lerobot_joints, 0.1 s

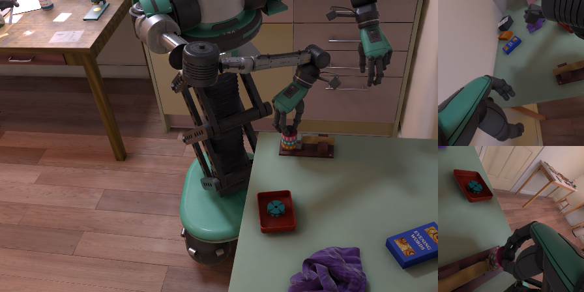R joints 96 -4 -101 82 83 -115 170, 416 44 84, 1 0 -100, 10 -100 0, 18, tips 15 30 124, 24 63 125, 6 63 125, -10 43 56, -22 42 51. L joints 57 97 -47 133 77 -55 30, 426 300 180, 1 1 -100, -97 23 0, 54, tips 15 -12 124, 24 -81 126, 7 -81 125, -10 -40 66, -22 -39 60. Torso joints 236. Base. Camera 1335 -498 993, -70 24 -67, 41 91 -10
{"right_j1.pos": 96.2, "right_j2.pos": -3.6, "right_j3.pos": -100.8, "right_j4.pos": 82.3, "right_j5.pos": 83.3, "right_j6.pos": -115.4, "right_j7.pos": 169.8, "right_grip.pos": 19, "right_thumb_x.pos": 14.8, "right_thumb_y.pos": 30.2, "right_thumb_z.pos": 124.3, "right_index_x.pos": 23.7, "right_index_y.pos": 63.0, "right_index_z.pos": 125.0, "right_middle_x.pos": 6.3, "right_middle_y.pos": 63.3, "right_middle_z.pos": 125.2, "right_ring_x.pos": -10.1, "right_ring_y.pos": 43.4, "right_ring_z.pos": 55.6, "right_little_x.pos": -22.0, "right_little_y.pos": 41.9, "right_little_z.pos": 50.9, "left_j1.pos": 57.2, "left_j2.pos": 97.5, "left_j3.pos": -47.1, "left_j4.pos": 133.2, "left_j5.pos": 77.4, "left_j6.pos": -55.5, "left_j7.pos": 29.7, "left_grip.pos": 56, "left_thumb_x.pos": 14.6, "left_thumb_y.pos": -12.2, "left_thumb_z.pos": 124.5, "left_index_x.pos": 24.1, "left_index_y.pos": -81.0, "left_index_z.pos": 125.6, "left_middle_x.pos": 6.5, "left_middle_y.pos": -81.2, "left_middle_z.pos": 125.5, "left_ring_x.pos": -9.8, "left_ring_y.pos": -39.9, "left_ring_z.pos": 66.1, "left_little_x.pos": -21.6, "left_little_y.pos": -38.6, "left_little_z.pos": 59.5, "t1.pos": 236.2, "forward.pos": 0.0, "left.pos": 0.0, "turn_left.pos": 0.0}

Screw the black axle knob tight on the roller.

{"right_j1.pos": 96.3, "right_j2.pos": -3.5, "right_j3.pos": -100.9, "right_j4.pos": 82.7, "right_j5.pos": 82.9, "right_j6.pos": -115.2, "right_j7.pos": 169.1, "right_grip.pos": 4, "right_thumb_x.pos": 15.3, "right_thumb_y.pos": 34.7, "right_thumb_z.pos": 122.8, "right_index_x.pos": 22.8, "right_index_y.pos": 60.5, "right_index_z.pos": 124.5, "right_middle_x.pos": 6.8, "right_middle_y.pos": 60.8, "right_middle_z.pos": 124.2, "right_ring_x.pos": -10.2, "right_ring_y.pos": 43.7, "right_ring_z.pos": 55.4, "right_little_x.pos": -21.6, "right_little_y.pos": 41.9, "right_little_z.pos": 50.9, "left_j1.pos": 57.2, "left_j2.pos": 97.5, "left_j3.pos": -47.1, "left_j4.pos": 133.2, "left_j5.pos": 77.4, "left_j6.pos": -55.4, "left_j7.pos": 29.6, "left_grip.pos": 56, "left_thumb_x.pos": 14.7, "left_thumb_y.pos": -11.6, "left_thumb_z.pos": 124.5, "left_index_x.pos": 24.1, "left_index_y.pos": -81.2, "left_index_z.pos": 125.6, "left_middle_x.pos": 6.5, "left_middle_y.pos": -80.5, "left_middle_z.pos": 125.4, "left_ring_x.pos": -9.9, "left_ring_y.pos": -40.0, "left_ring_z.pos": 65.6, "left_little_x.pos": -21.4, "left_little_y.pos": -38.6, "left_little_z.pos": 59.6, "t1.pos": 236.1, "forward.pos": 0.0, "left.pos": 0.0, "turn_left.pos": 0.0}
